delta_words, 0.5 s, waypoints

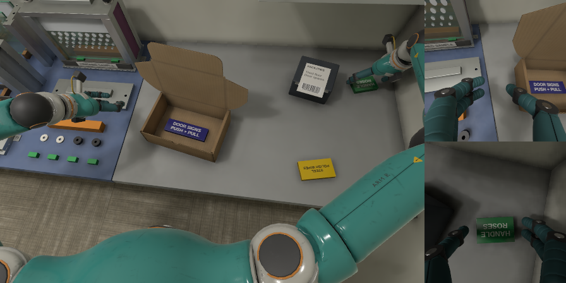R 440 686 523, -4 94 35, 99 -1 14, 91, tips 0 -55 146, 12 53 147, -12 54 147. L -341 590 414, 28 76 58, 93 -5 -38, 36, tips 0 27 145, 12 -26 147, -12 -26 146. Base. Camera 1505, -8 90 42, 100 8 0

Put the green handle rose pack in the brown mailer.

R right 2 down 23 away 2 tipnear 1 open 1t500500500i500500500m500500500 L right 0 close 1t500499500m500500500 B500500500
